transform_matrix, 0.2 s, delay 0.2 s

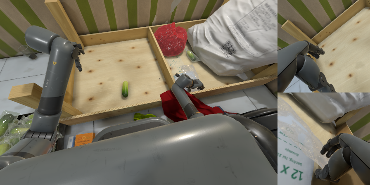R 413 -520 44, -12 -25 -96, 9 -97 24, 42, tips 17 20 123, 26 77 124, 6 80 124, -15 78 121. L 579 197 343, 0 0 -100, -100 0 0, 96, tips 17 13 122, 29 -106 123, 6 -107 125, -18 -107 121. Camera 111 -13 764, 45 -10 -89, -22 -97 0
right matrix: 0.988 0.091 -0.123 0.413 0.057 -0.967 -0.250 -0.520 -0.142 0.240 -0.960 0.044; gripper: 0.042; thumb: 0.017 0.020 0.123; index: 0.026 0.077 0.124; middle: 0.006 0.080 0.124; ring: -0.015 0.078 0.121
left matrix: 0.000 -1.000 0.001 0.579 -1.000 0.000 -0.001 0.197 0.001 -0.001 -1.000 0.343; gripper: 0.096; thumb: 0.017 0.013 0.122; index: 0.029 -0.106 0.123; middle: 0.006 -0.107 0.125; ring: -0.018 -0.107 0.121

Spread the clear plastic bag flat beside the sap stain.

right matrix: 0.988 0.091 -0.123 0.410 0.058 -0.966 -0.251 -0.525 -0.141 0.240 -0.960 0.046; gripper: 0.023; thumb: 0.018 0.031 0.121; index: 0.026 0.068 0.124; middle: 0.006 0.070 0.124; ring: -0.015 0.069 0.121
left matrix: -0.001 -1.000 0.000 0.580 -1.000 0.001 0.000 0.195 0.000 0.000 -1.000 0.343
